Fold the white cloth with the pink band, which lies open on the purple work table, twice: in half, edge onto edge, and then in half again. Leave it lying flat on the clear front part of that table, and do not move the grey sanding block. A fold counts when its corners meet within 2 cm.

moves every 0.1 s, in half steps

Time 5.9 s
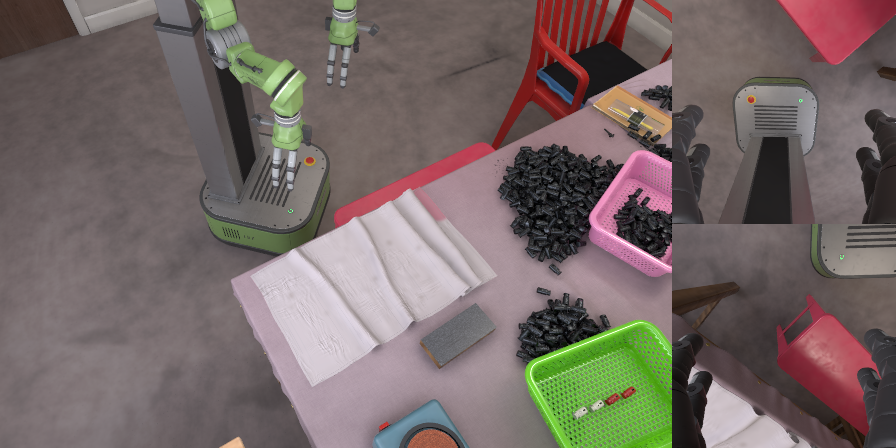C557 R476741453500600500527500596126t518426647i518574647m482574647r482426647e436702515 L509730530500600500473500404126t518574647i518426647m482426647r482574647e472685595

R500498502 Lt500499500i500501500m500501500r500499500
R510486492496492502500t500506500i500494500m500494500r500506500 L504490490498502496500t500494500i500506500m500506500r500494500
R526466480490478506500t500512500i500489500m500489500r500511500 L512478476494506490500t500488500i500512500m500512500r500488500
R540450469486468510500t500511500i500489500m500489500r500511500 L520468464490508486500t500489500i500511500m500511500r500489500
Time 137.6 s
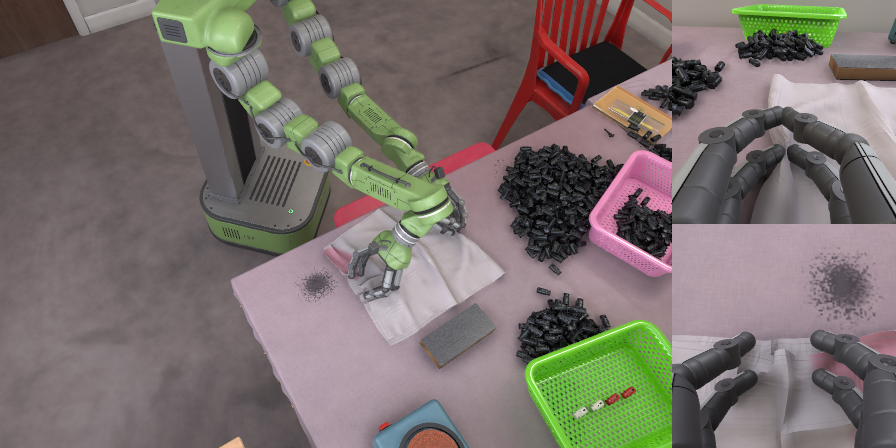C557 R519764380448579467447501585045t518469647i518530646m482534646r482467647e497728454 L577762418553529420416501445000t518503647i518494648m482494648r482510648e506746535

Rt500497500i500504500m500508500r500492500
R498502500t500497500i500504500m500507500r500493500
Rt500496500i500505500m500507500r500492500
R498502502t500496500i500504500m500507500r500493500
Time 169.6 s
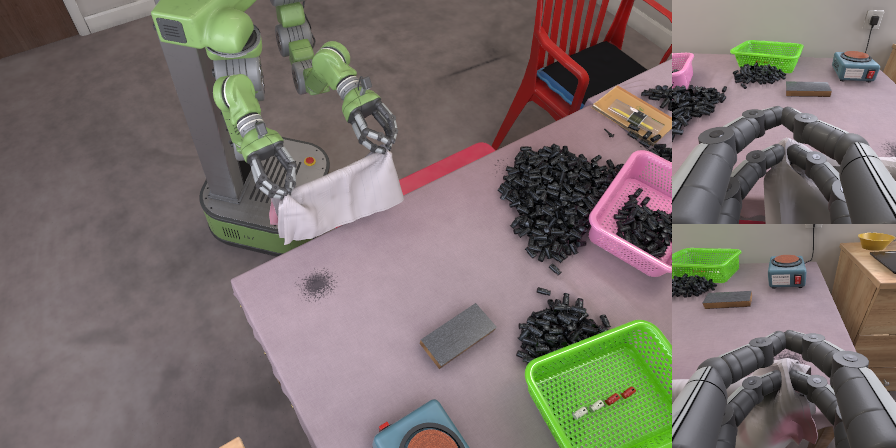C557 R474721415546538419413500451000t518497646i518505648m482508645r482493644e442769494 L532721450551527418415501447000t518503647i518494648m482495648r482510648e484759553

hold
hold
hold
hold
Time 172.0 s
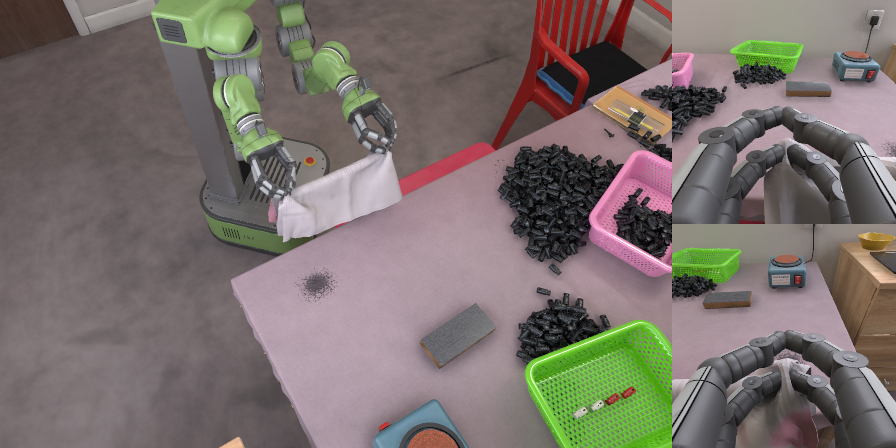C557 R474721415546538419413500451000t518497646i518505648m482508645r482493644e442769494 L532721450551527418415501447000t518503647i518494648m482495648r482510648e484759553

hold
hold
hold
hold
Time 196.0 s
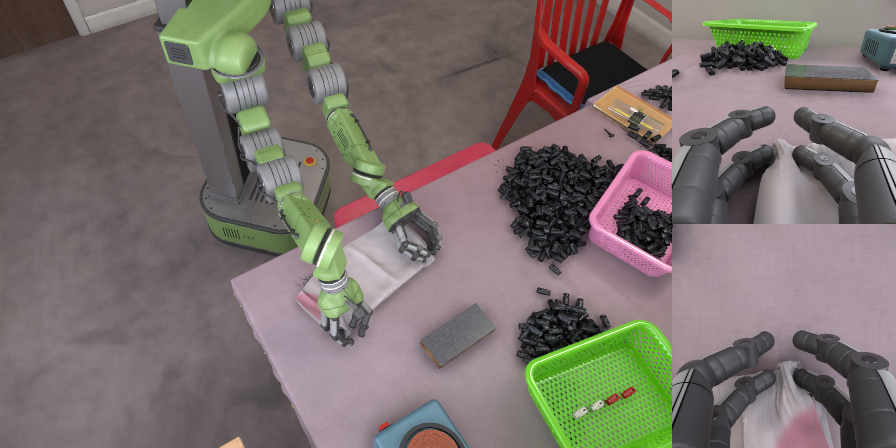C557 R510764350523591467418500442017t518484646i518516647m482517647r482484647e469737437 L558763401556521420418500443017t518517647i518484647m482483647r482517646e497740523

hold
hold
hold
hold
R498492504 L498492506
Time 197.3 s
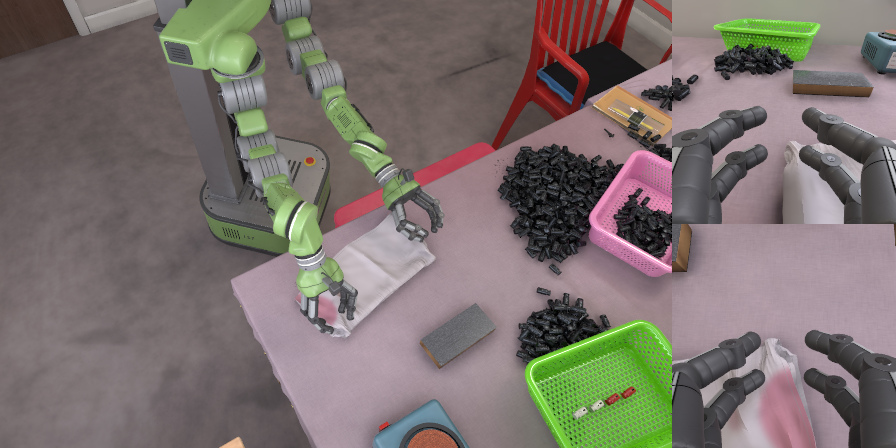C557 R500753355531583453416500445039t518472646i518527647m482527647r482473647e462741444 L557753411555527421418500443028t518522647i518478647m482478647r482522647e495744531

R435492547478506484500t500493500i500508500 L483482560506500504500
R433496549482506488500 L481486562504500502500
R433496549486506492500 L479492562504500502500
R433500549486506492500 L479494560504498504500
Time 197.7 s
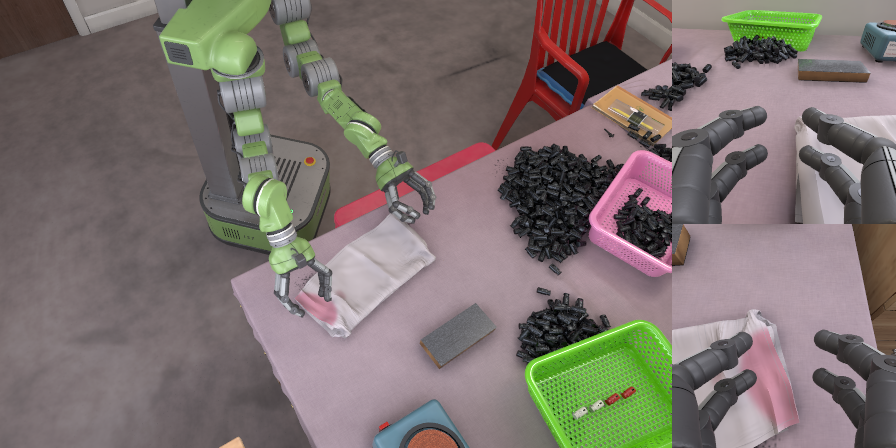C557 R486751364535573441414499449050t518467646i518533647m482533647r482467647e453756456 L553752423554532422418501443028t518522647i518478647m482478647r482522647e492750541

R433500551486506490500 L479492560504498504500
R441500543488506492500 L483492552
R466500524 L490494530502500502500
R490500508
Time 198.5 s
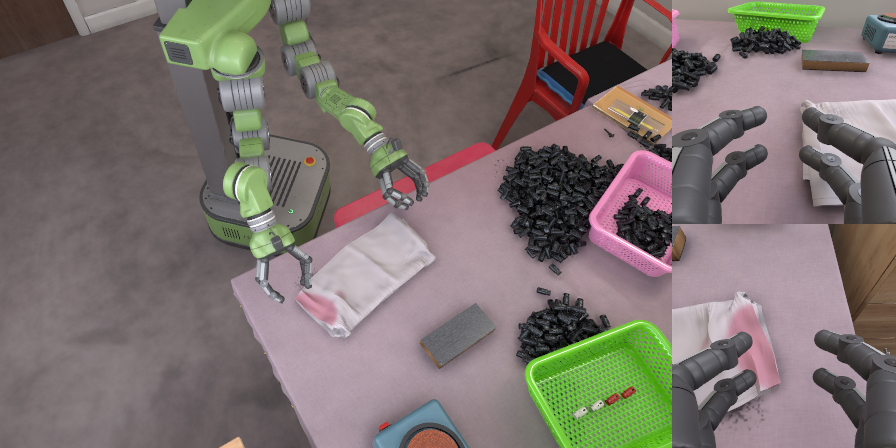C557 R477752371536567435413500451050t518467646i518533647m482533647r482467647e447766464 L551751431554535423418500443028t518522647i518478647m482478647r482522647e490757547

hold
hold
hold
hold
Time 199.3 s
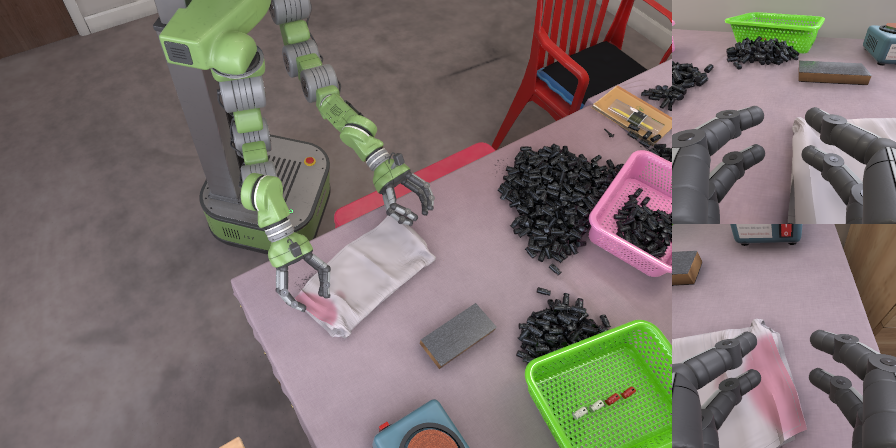C557 R488752365540560431414500450043t518471646i518529647m482530647r482471647e451770461 L553752421557530423419500441033t518524647i518476647m482476647r482524647e491754539

R583502461478498486500t500504500i500494499m500494499r500507499 L511506424490498492500
R580498465478496488500t500514496i500479493m500479493r500522493 L509502428490498494500
R552500479486498492500t500504500i500494499m500494499r500506499 L503502454
R520498494t500497501i500505501m500504501r500494501
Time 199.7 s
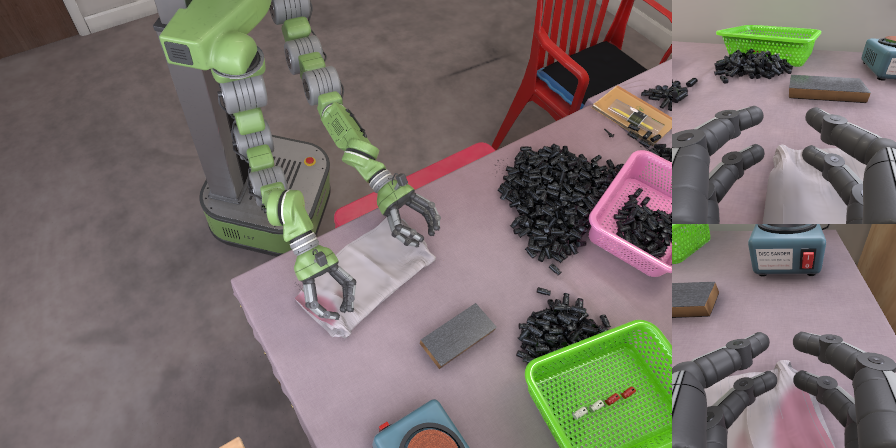C557 R503753358545548425414499448018t518481644i518515643m482516643r482486644e457774460 L555753407559523422420500440034t518525647i518475647m482475647r482525647e493746528

Rr500488503 L496498502498500498500
Ri500507502
Rm500503501
hold
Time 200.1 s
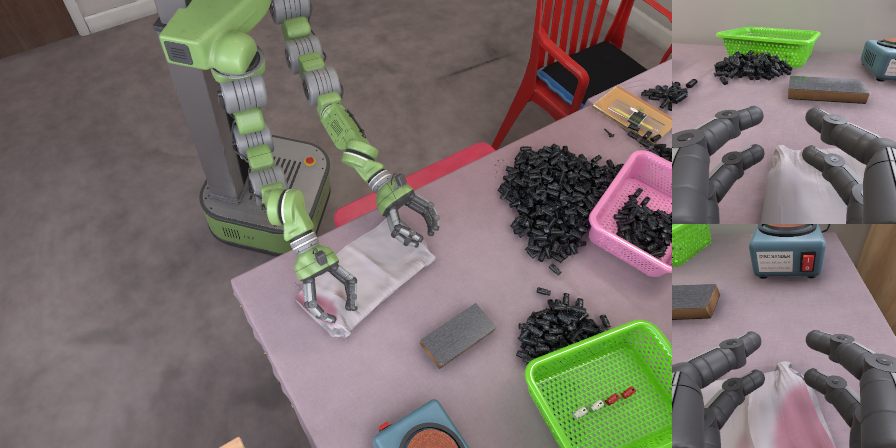C557 R504752358545547424414500449036t518474647i518526647m482525646r482474646e457774460 L555753407559522422420500440034t518525647i518475647m482475647r482525647e493747528

hold
R496512484510496506500t500501500i500499500m500499500r500501500 L516510498
R492524466518494512500 L530522494498500498500
R492532466518494512500 L528528494
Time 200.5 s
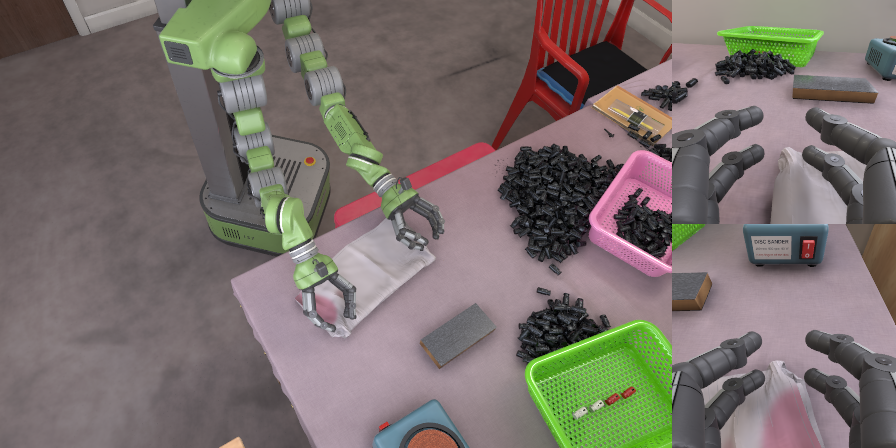C557 R503756353545555430416500446035t518475647i518525647m482525647r482475646e457770456 L559756405559521422420500440034t518525647i518475647m482475647r482525647e495746527

R494530480510496508500 L514528498
R496526494 L504522504
R496522502502500500500t500502500i500497500m500497500r500502500 L498520506t500498500i500502500m500502500r500498500
R500516504t500507498i500490497m500490497r500510497 L496512504t500493498i500510497m500510497r500490497
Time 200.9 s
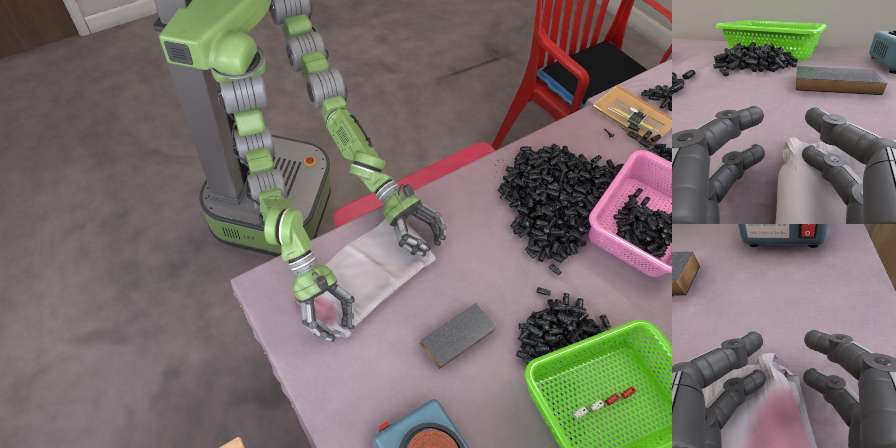C557 R502762352544559432416500445032t518476647i518524647m482524647r482476646e457770454 L560761405559521422420500440031t518524646i518476647m482476647r482524646e496747526

R502504504t500502500i500498500m500498500r500502500 L494502500t500498500i500503500m500502500r500498500
R504498504t500504499i500495499m500495499r500505499 L494498500t500496499i500507498m500506498r500494498
R504496506t500512496i500482494m500482494r500517494 L494496500t500487495i500519493m500518493r500482493
R504498506t500503501i500498501m500498501r500502501 L494496500t500497501i500502501m500502501r500498501
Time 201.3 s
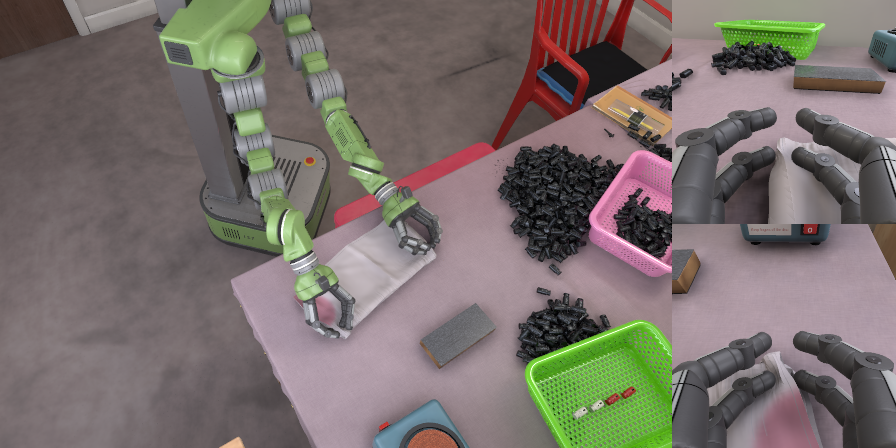C557 R503763352544559432416500445009t518486644i518511643m482511643r482488643e457770455 L559761404559521422420500440007t518513643i518490643m482489642r482511642e495747526

Rt500505499i500492498m500492498r500508498e504518492 L494496500t500495499i500507498m500507499r500493499
R502498504t500496502i500505503m500505503r500495503e506516490 L494498502t500505503i500494504m500493504r500507504e500494496
R504496504t500501500i500498500m500498500r500501500 L494496500t500498501i500499502m500499502r500501502
R504496506t500511496i500484493m500484493r500515494 L492498500t500494499i500508498m500508498r500492498
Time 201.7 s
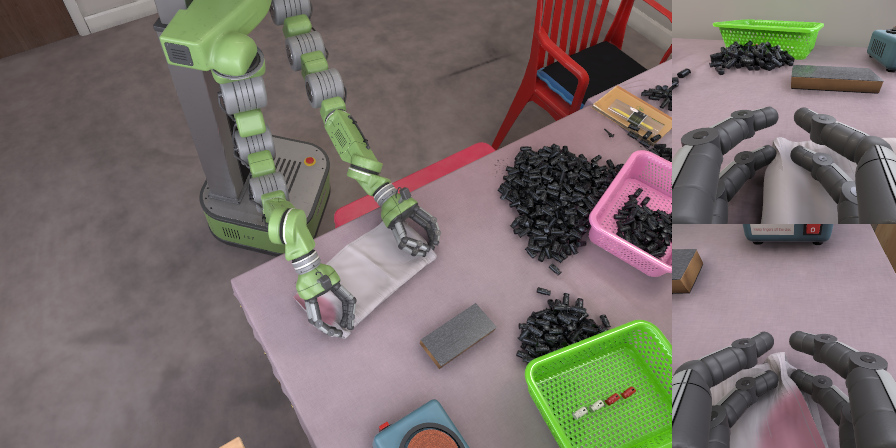C557 R504763353544559432416500445010t518485645i518512645m482512645r482487645e458772454 L558762403559521422420500440011t518514646i518487646m482486646r482514646e495746525

R502496506t500502501i500499501m500498501r500501501 L492496500t500500501i500500501m500500501r500500501
R502498506t500500502i500502503r500499503 L492498502t500498501i500501501m500502501r500498501
R504498504t500499503i500503505m500506503r500494503 L494498502t500494498i500508497m500508497r500491497
R504498504t500503501i500499502m500504501 L494498500t500499501i500500501m500500501r500500501
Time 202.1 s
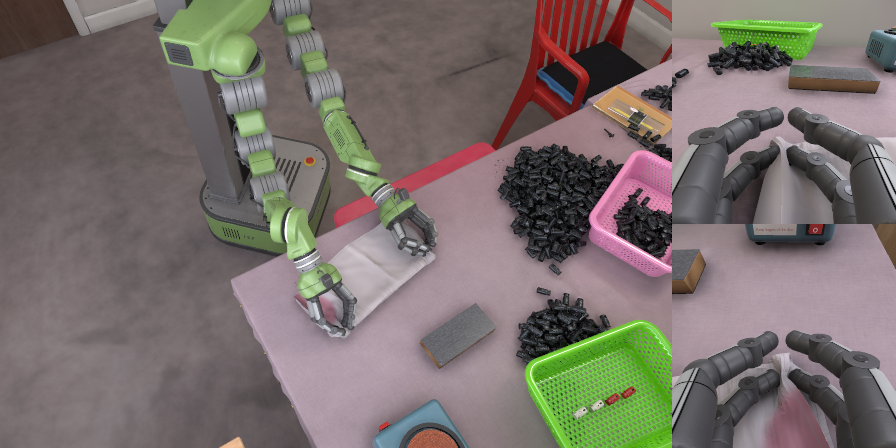C557 R505763353544559432416500445005t518488646i518510646m482511646r482488646e458772454 L557762403559521422420500440002t518510646i518492645m482491645r482509646e495746525

R504498506t500505500i500495500 L494498500t500497501i500502501m500503501r500497501
Rt500505500i500494500 Lt500498501i500500502
Rt500505500i500494500 Lt500495500i500503501m500504500r500496500
Rt500505500i500494499 Lt500495500i500505500m500506500r500494500
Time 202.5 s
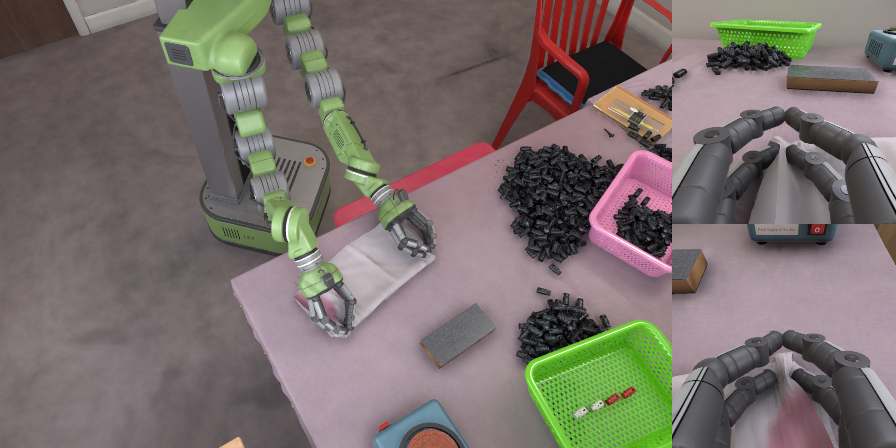C557 R505763354544559432416500445000t518493648i518506648m482514647r482485647e459773454 L557762402559521422420500440000t518507647i518493647m482492647r482508647e494745524

Rt500507499 Lt500495500i500505500
Rt500507497i500490496m500493498r500507498 Lt500494499i500507499m500507499r500492499
Rt500517490i500474485m500477489r500523489 Lt500490495i500515493m500515492r500484492
Rt500528481i500459470m500463477r500537477 Lt500477486i500533479m500534479r500466478
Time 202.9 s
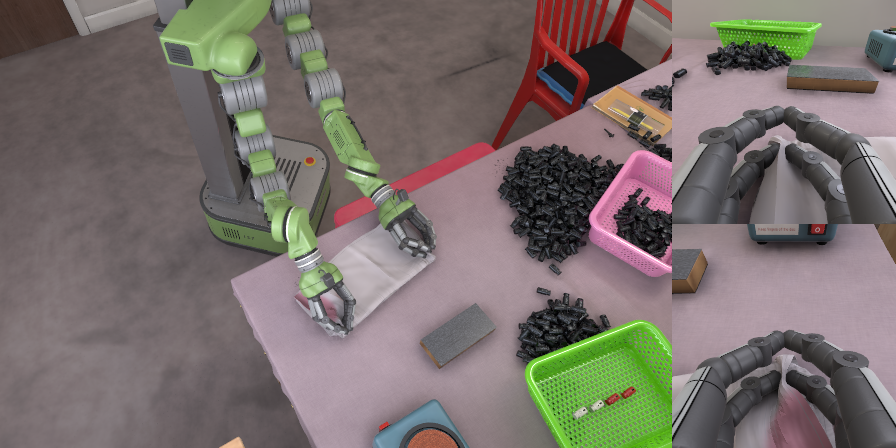C557 R505763354544559432416500445000t518495647i518505648m482507644r482491645e459773454 L557762402559521422420500440000t518505647i518494648m482492648r482508649e494745524

Rt500534474i500451457m500460469r500541468 Lt500466476i500546462m500547462r500453461
Rt500533475r500541469 Lt500465474i500548458m500550458r500451457
Rt500533476m500461470 Lt500466475r500451458
Lm500549459
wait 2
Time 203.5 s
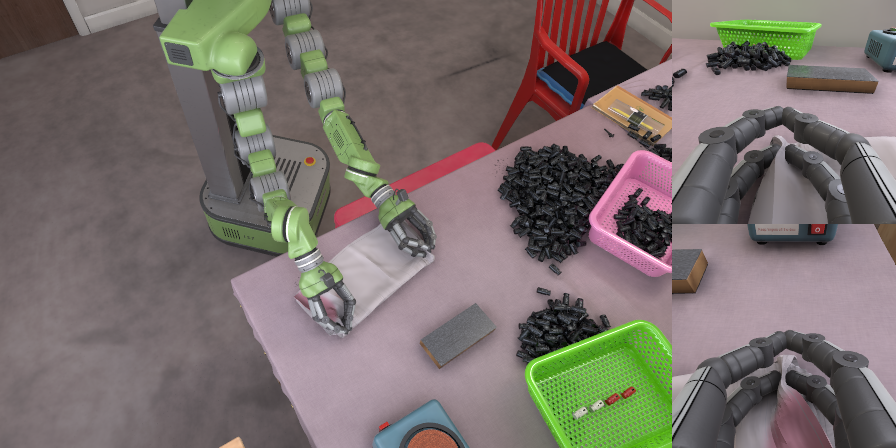C557 R505763354544559432416500445000t518497646i518505648m482507644r482491644e459773454 L557762402559521422420500440000t518503646i518494648m482493648r482507648e494745524

hold
hold
hold
hold
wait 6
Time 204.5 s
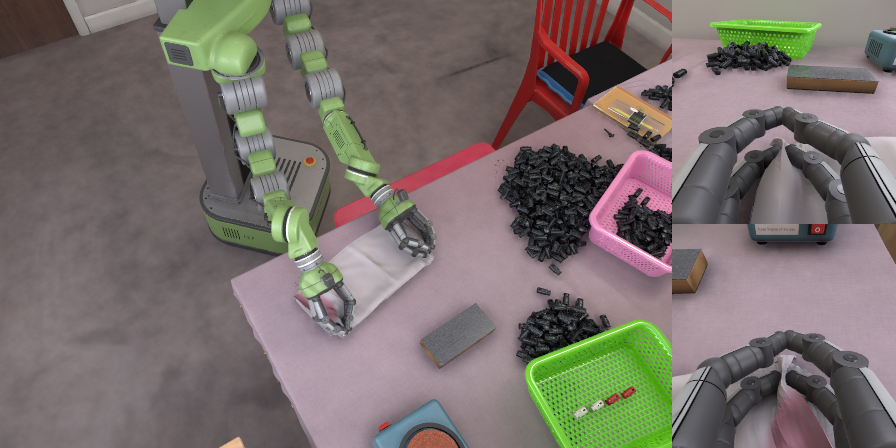C557 R505763354544559432416500445000t518497646i518505648m482507644r482491644e459773454 L557762402559521422420500440000t518503646i518494648m482493648r482507648e494745524

hold
hold
hold
hold
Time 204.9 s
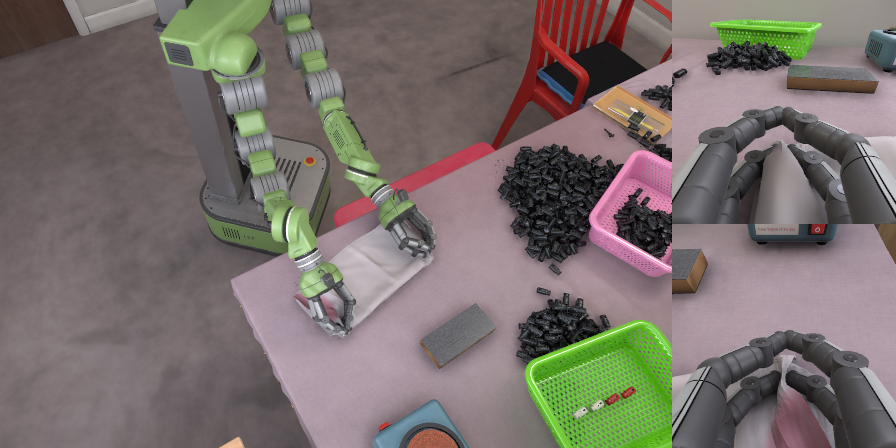C557 R505763354544559432416500445000t518497646i518505648m482507644r482491644e459773454 L557762402559521422420500440000t518503646i518494648m482493648r482507648e494745524

hold
hold
hold
hold
Lr500452459
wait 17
R498488504498500500500 L496488506
R496478506496500498500 L496480508
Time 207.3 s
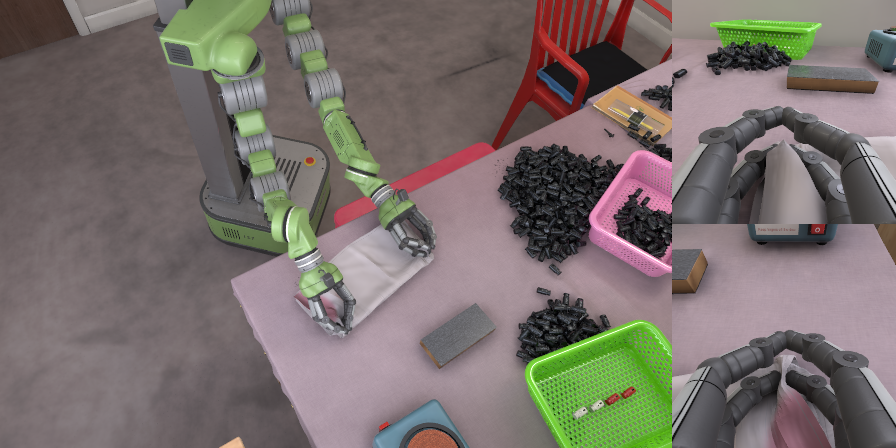C557 R505762354544559432416500445000t518497646i518505648m482507644r482491644e459772454 L557761402559521422420500440000t518503646i518494648m482493648r482506648e494745524

R494468510494500496500 L496472510
R494462512494502496500 L496466510
R492456516492502494500 L494456512
R492454516490502494500 L494454512
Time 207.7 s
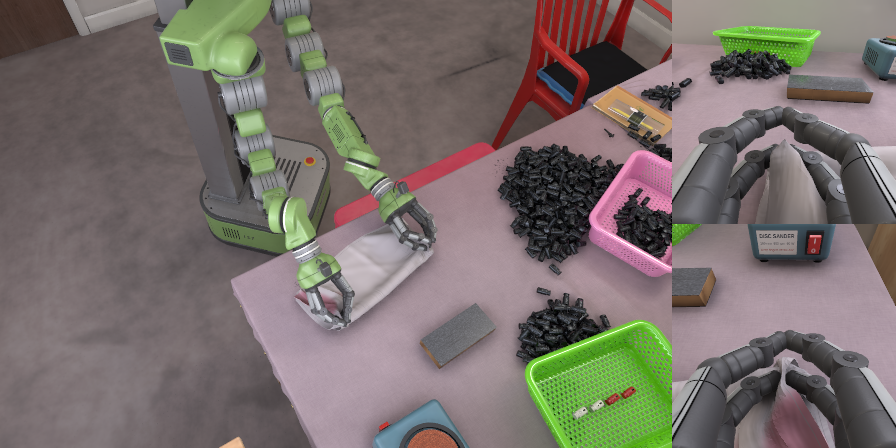C557 R505755356545554429416500446000t518497646i518505648m482507644r482491644e458772455 L556755403559521422420500440000t518503646i518494648m482493648r482506648e494744526

R494470512494502496500 L494470510
Re502496500 Le500498498
R500498502
L500496502500500500500
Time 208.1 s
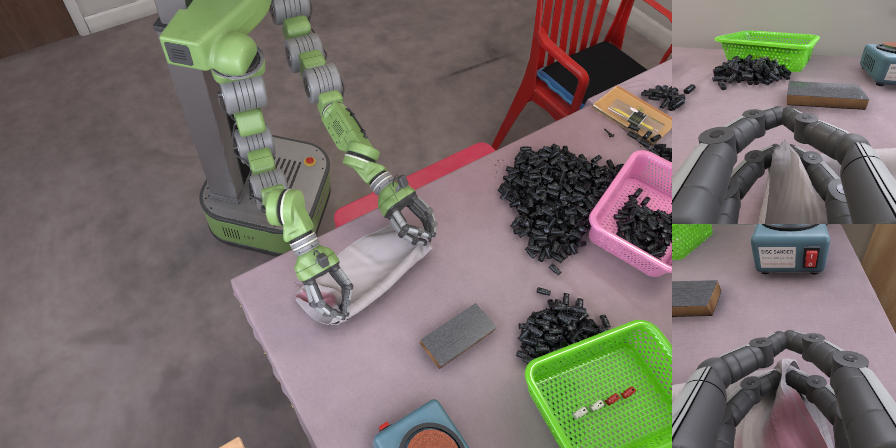C557 R504752357546552428415500447000t518497646i518505648m482507644r482491644e458772456 L555751404559521422420500440000t518503646i518494648m482493648r482506648e494743526

R498496502
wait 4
L498498504
hold
hold
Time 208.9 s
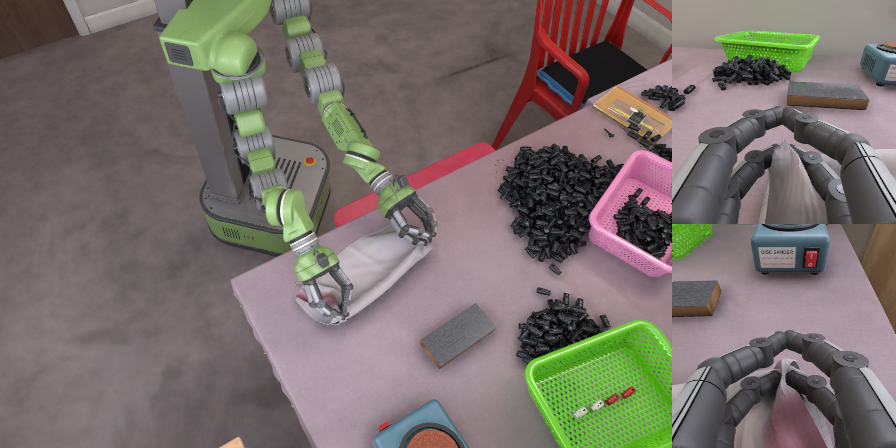C557 R504751357546552428415500447000t518497646i518505648m482507644r482491644e458772456 L556751404559521422420500440000t518503646i518494648m482493648r482506648e494742526

hold
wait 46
R494474510494502496500 L496472508
R490448520488502492500 L494446514502500502500e498478506
R484432530488502492500 L490430522e498482510
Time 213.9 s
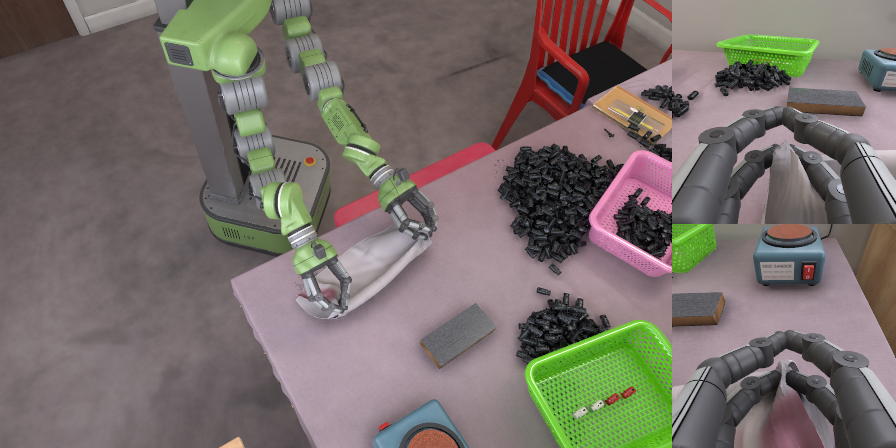C557 R503745359546546425415500447000t518497646i518505648m482507644r482491644e458772456 L555745405559522422420500440000t518503646i518494648m482493648r482506648e493741527

R481432538490504494500 L486432528
R475434546492504496500 L482436534500504500500
R471436552494502496500 L481434540
R467434556496502498500 L481436544502504502500
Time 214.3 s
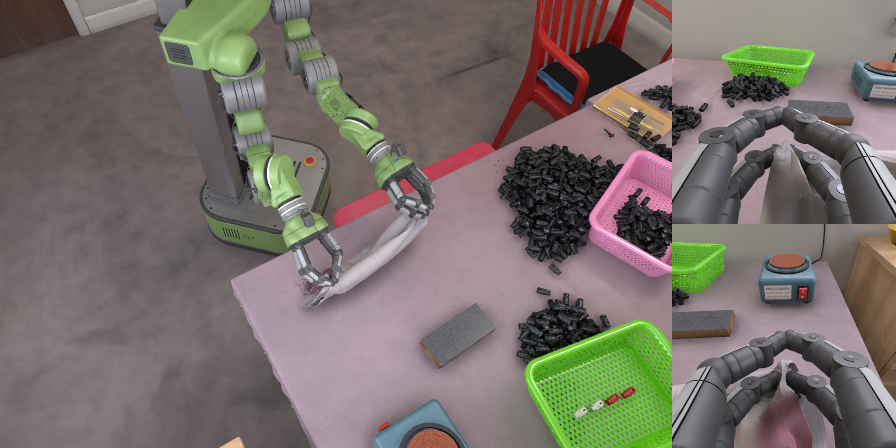C557 R498732369546541421414500449000t518497646i518505648m482507644r482491644e456770459 L552731412557522421419500441000t518503646i518494648m482493648r482506648e492740531

R467436556496502498500 L477434544502504502500
R467438558496502498500 L477438548502504500500
R467444562496502498500 L475444550
R463454569498502498500 L473456556500504502500
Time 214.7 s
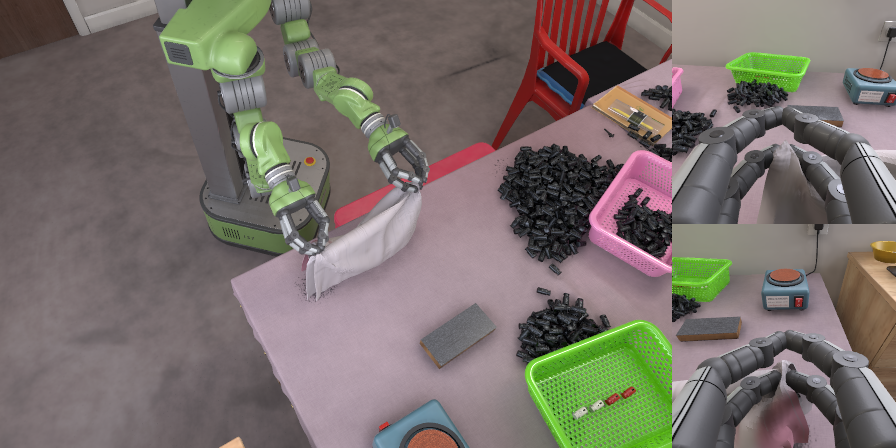C557 R492721379546538420413499450000t518497646i518505648m482507644r482491644e454766461 L548721421555524420418501443000t518503646i518494648m482493648r482506648e490739537

R459468573498502498500 L469468562502504502500
R457484577 L467484566
R457496579498500498500 L463494569502502500500
R457502579 L463502571502504502500
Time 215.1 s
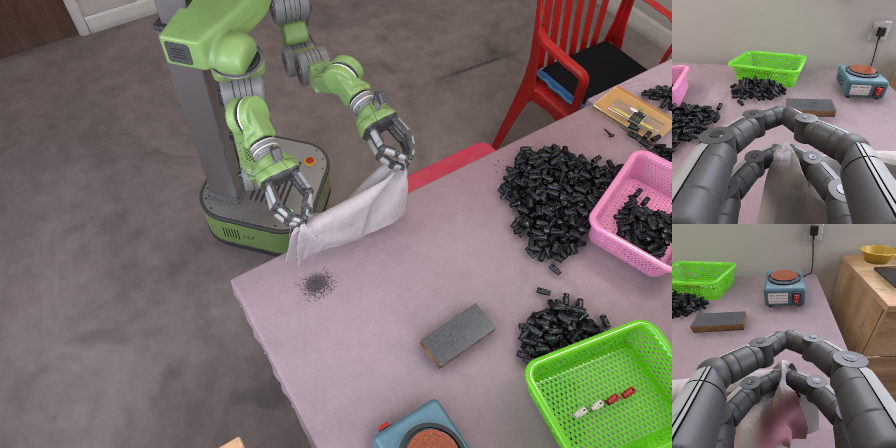C557 R483717396546535418413500451000t518497646i518505648m482507644r482491644e450768468 L540717436553525419416501446000t518503646i518494648m482493648r482506648e487744546

R457506579 L463504571
R457506581500500500500 L465504570502502502500
R457506581498500500500 L465506570502502502500
R457504579 L465504570502502502500
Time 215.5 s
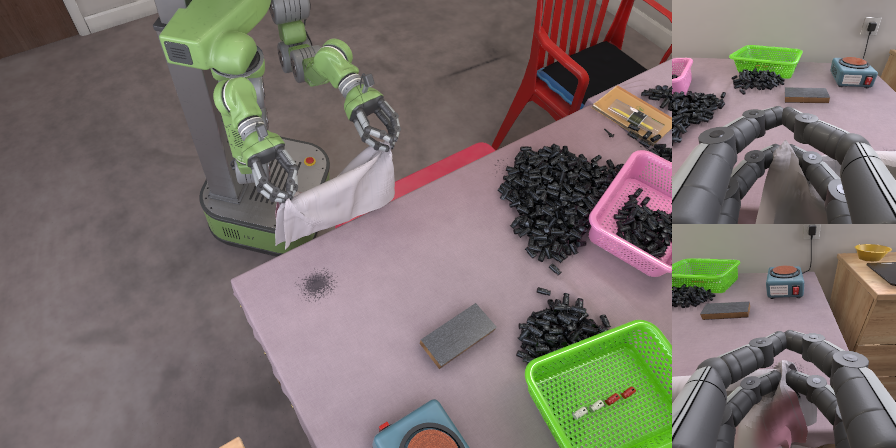C557 R474718413546534418413499451000t518497646i518505648m482507644r482491644e445772476 L533718450550526418415500448000t518503646i518494648m482493648r482506648e483751556

R459504573500500500500 L467506566504502502500
R473502548 L479502542
L492502518
Re500504470 L500502502500500500500e512538464
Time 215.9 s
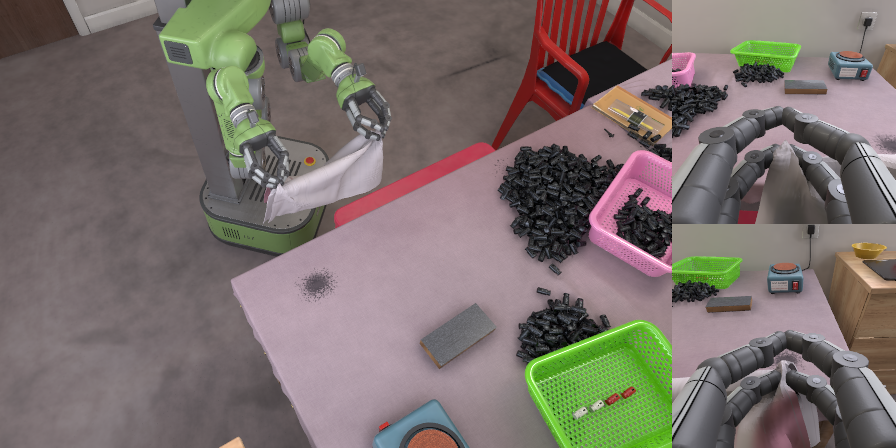C557 R470719421546534418413500451000t518497646i518505648m482507644r482491644e441774481 L529719457550528418414500448000t518503646i518494648m482493648r482506648e481755561

Le513540460
hold
hold
hold
